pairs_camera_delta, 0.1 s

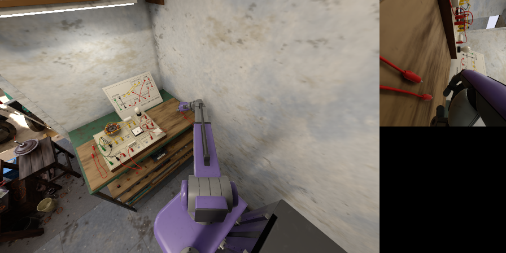R -71 -154 1140, -19 -8 98, -98 12 -18, 7, tips 18 29 104, 18 66 105, 6 36 87, -8 31 78, -18 32 70. Base. Head -42 50. Camera 1673, 0 -65 -76

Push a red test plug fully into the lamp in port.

position x=+0 y=+3 z=+3 rotation rx=+0.0 ry=-0.6 rz=-0.8 grip=+1 thumb thumb_x=+0 thumb_y=+0 thumb_z=+0 index index_x=+0 index_y=+0 index_z=+1 middle middle_x=+0 middle_y=+0 middle_z=-1 ring ring_x=+0 ring_y=+0 ring_z=+0 little little_x=+0 little_y=+0 little_z=+0 | base forward=+0 left=+0 turn_left=+0.0
